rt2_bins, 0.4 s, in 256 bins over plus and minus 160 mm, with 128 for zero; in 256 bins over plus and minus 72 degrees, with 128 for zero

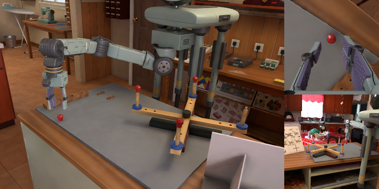R 827 -57 91, 0 0 -100, 59 -80 0, 43. Base. Camera 1207 828 556, -64 -65 -41, -72 69 4

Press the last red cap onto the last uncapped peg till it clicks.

0 128 128 98 128 128 128 163 128 128 128
